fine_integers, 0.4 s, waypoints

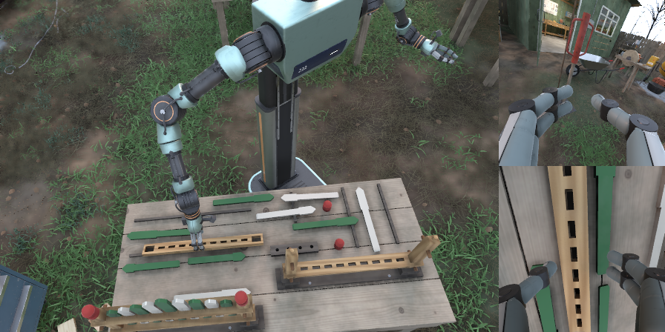R 215 -633 73, 23 -13 -97, 84 -48 26, 65, tips 0 -42 146, 12 41 147, -12 40 147. L 225 741 259, 94 28 -19, 32 -92 24, 24, tips 0 21 146, 12 -20 147, -12 -20 146. Base. Camera 799 -676 1323, -50 26 -82, 56 83 -8
21511,-63291,7350,25172,14579,1978,6529,0,-4193,14579,1152,4073,14683,-1152,4019,14671,22511,74099,25915,-23121,-6402,-19857,2389,0,2109,14553,1151,-1977,14674,-1152,-2003,14634,0,0,0

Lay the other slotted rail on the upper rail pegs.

21436,-63317,2430,25176,14573,1978,6574,0,-4200,14574,1152,4104,14686,-1152,4028,14665,22503,74112,25902,-23137,-6416,-19844,2452,0,2118,14551,1151,-2023,14677,-1151,-2012,14629,-3,-1,1
